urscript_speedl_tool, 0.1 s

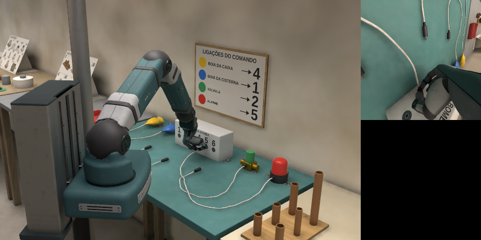R 95 715 1686, 72 67 17, -59 46 67, 2, tips 18 33 107, 19 58 108, 7 43 69. Base. Camera 757, 0 32 95, 100 0 0

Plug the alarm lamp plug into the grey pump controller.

speedl(in_tool([-0.001, -0.009, -0.005, 0.00, 0.00, 0.00]), a=5)
rq_move(255)
set_thumb([0.004, 0.010, -0.008])
set_index([0.005, -0.010, -0.009])
set_middle([0.000, 0.001, -0.019])
set_base([0.000, 0.000, 0.00])
